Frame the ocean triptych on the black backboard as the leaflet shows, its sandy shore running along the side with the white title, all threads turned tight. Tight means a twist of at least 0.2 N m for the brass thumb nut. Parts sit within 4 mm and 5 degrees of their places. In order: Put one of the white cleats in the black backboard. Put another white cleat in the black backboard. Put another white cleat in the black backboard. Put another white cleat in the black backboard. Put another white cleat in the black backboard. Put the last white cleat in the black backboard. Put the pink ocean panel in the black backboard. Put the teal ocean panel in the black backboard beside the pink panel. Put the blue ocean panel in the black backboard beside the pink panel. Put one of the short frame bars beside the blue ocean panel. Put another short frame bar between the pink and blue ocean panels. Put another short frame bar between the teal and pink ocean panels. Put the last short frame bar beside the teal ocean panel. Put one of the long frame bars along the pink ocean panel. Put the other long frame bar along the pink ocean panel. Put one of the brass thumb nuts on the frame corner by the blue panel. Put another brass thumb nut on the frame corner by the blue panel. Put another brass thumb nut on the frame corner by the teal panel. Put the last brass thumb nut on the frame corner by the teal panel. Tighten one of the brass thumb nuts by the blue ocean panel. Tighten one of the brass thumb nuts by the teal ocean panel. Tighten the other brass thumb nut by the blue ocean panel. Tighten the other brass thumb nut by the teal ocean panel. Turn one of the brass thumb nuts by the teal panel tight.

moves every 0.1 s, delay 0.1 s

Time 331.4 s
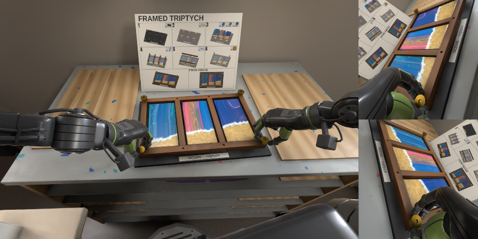C550 R567613325500600499423501564020t514530624i524564625m506564626r491540560l479540555e629565250 L469613316500600500444499417019t517469624i524435625m506435625r490458557l478458551e389532276 E484550

R499499499500458500500 L500500499500467500500m500498500
R499499500500451500500 L500500499501462500500e522508523
R499499500500448500500m500501500r500500501 L500499499501460500500
R499499500500447500500t500499500r500500502l500500502 L500499500500459500500t500501500i500501500r500501501l500500501
R499499500501447500500t501499500l500499502 L500499500500459500500t500502500r500500502e536505526
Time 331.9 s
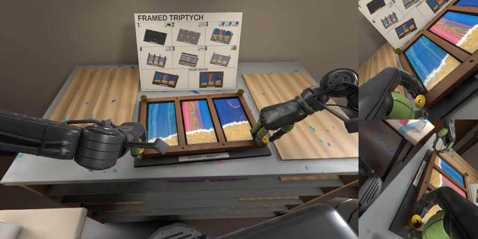C550 R567612325501600499401501486026t514527624i524568625m506567626r491540561l479540556e628559267 L469613316500600500505500400024t516472624i524433625m506433625r490458557l478458551e397536284 E484550

R498499500501447500500r500500502l500499502 L499500499500459500500t499502500i500499500r500500502l500502504
R498499499500448500500t501500500m500499499r500500504l500500503 L499500499500459500500t499500500r500501509l501503507e536509520
R499499498500447500500t501505500i499498500m500496499r500500502l500500501e478483542 L500500498500458500500t499495499i499500500m500502499r500501507l501502506
R499500498500452500500t500504500i500495500m500494499r499500502l500500501 L500499498500463500500t499496500i500503500m500504500r500501506l501501504
R499499499500473499500m500495500 Lt500501501i500503501
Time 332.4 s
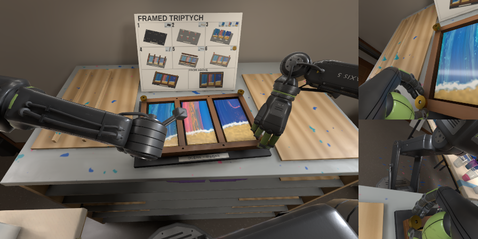C550 R567613325500600500458500409024t515528624i524567625m506565625r491540565l478539559e619549291 L469614316501600500573500432024t515472624i523433625m506434624r490460565l479461559e414541295 E484550

R499499499500500499500t499498500i500495500m500499500 L499499499500501501500t500503501i500503501m500503501
R500499499500526500500t499502500i500499500 L499499499500521501500i500504500m500498500
R500499499501544500500t500508498i499498499m500497499r500501499l501501499 L500499498500535500500t500496499i500501500m501500500e479488489
R500498499501551500500t501512497i499497498m500495498r500500497l501501497 L500499498500540500500t501489498i500503499m500503499r500500498l500499499
R499498499500553500500t501508498i499497499m500496498 L499499498500541500500t501485496i499505498m500507498r500500497l501500497
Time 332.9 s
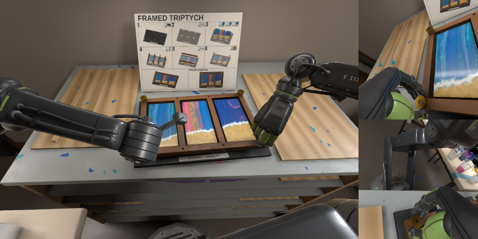C550 R567613325501600500432501427019t515529624i524563625m506564625r490540565l479539559e620550289 L469613316500600500553500415022t515472624i524436626m506435625r490460566l479461559e412540294 E484550

R499498499500552500500t501509498i499495499m500494498r500500497 L499499498500541500500i499507498e466492478
R499498499500553500500r500500497l501500498 L498499499500541500500t500488497m500506498r500500497l501499497
R500498499500552500500l501501498e509522449 L498499499500541500500i499508498r500500497l501500497e469494474
R500498499500552500500t501510497r500500497l500501498 L499499499500541500500
R500498499500551500500i499494498r500501497l500500498 L499499499500539500500r500500497l500500498
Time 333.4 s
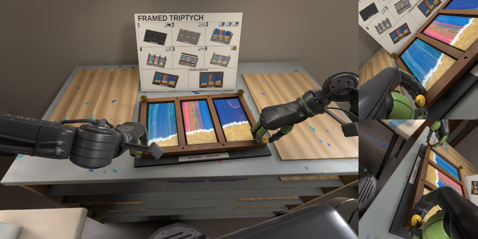C550 R567613325501600499401501517018t515530624i524563625m506563625r490540561l479540555e628560264 L469614316499600500479500402018t516469624i524436626m506437625r490460561l479461555e395536283 E484550

R500498498500547500500l500500498e500509465 L498499499499536500500t500490497i499506498m500505498l500500498e487487482
R499497499501528500500t500504499i500498499m500497499r500500501l501500500 L499499499499521499500t500496499i499503499m500502499r500500499l500500499
R499497499501505500500t500499500i500501500m500501500l500500501 L499499499500502499500t500501500i500499500m500499500r500500502l500500501
R500498499500481500500t500497500i500503500m500503500 L499499499500484499500t500503500i500497500m500497500r500500502
R500499499499462500500t500496500i500504500m500504500l500500501 L499499499500470499500t500504500i500496500m500496500e509510513
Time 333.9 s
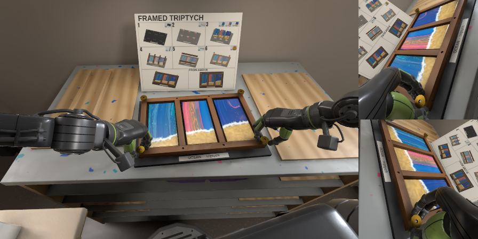C550 R567612325500600500421500561021t515529624i524564625m506565626r490540560l478540554e629564250 L469613316500600500446500416021t516470624i524435626m506435625r490460560l479461554e388532275 E484550

R499499499500452500500 L500499500500462500500
R499499500500449500500 L500499500500460500500m500499500
R499499500500447500500r500500502l501499502 L500500500500459500500r500500502l500500502e534506528
R498499500500447500500r500499503l501499503 L500500500500459500500t499501500r500499503l500500504
R499500500500448500500l501499504 L500499500500459500500r500499504
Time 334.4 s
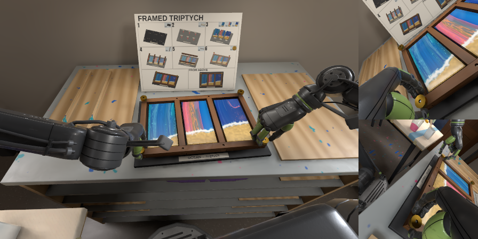C550 R567613325500600500404500473027t514526624i524568625m506568626r490540561l479540556e627557270 L469614316501600500514499401027t516474624i524431626m506432625r490460562l478461556e398538286 E484550

R499500499500448500500t501501500i500499500m500498499r500500504l500500503 L499500499500458500500t499499500i500502500m500501500r500500504l501500503e535508521
R498499499500448500500t501502500l500500502e478483544 L499499499500459501500t500496499r500500502
R499499498500448499500t501507499i499497500m500496499r500501500l500500499 L500499498500459501500t501492498i499505499m500503499r500500499l500500499
R499498499501463500500t500504500i500495500m500496500r500500501l500500501 L500499498500471500500t500496500i500506500m500505500r499500500l500500501
R499499499500489500500t500498500m500496500r500500501 L500500499500493500500t500502501r500500501l500500501
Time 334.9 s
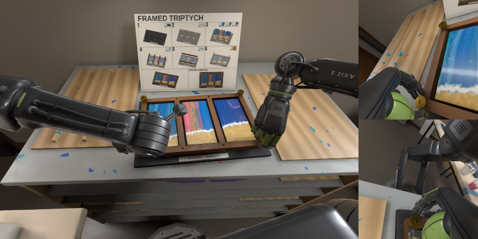C550 R567613325501600500467500406022t516528624i524566625m506565625r490540565l479539559e617548294 L469614316500600500578500438021t515471623i524435625m506434625r490460565l479461559e416542296 E484550

R499498498500516500500i500495500m500496500 L499499499500514501500i500499500m500504501r500500501
R499499498501539499500t499503500i499499500m500500499 L499499498500530501500t501498499i499501499m500500499
R500499499501550499500t500509499i499498499m500498499r500501498l501500498 L500499498500539500500t501492498i499504499m500502499r500500498l500500498e473487486
R501498500500553500500t501514497i499496498m500496498r500500497 L500499498500541500500t501491498i499505499m500502498r500500497l501500497
R500498499500552501500t502511497i499494498m500495498l501500497 L499499499500541500500t500492498m500504498r500500497
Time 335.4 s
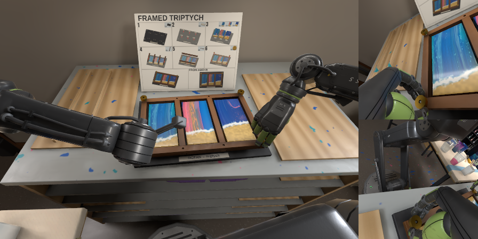C550 R567613325501600500424501435019t514529624i524563625m506564625r490540565l479539559e622551286 L469613316500600500546500411020t516471624i523437625m506436625r490460565l479461559e410540294 E484550

R499498499500553500500t502511497i499492498m500493498r500500497l501500497 L499499499500542500500t499492498i499505498m500505498r500500497l501499497e465493476
R499498499500553500500m500492498r500500497e510521450 L499499499500541500500t499493499m500504499r500500497
R500498499501552500500m500493498r500500497l500500498 L499499499500541500500t499492498r500500497l500500498
R500498498501551500500t502510498i499494498m500494498r500500497l500500498 L499499498500540500500t499490497m500505498r500500497l500500498
R500498498500549500500t501511497i498493498l500500498e500511462 L498499498500538500500i500506499l500500498e483488479
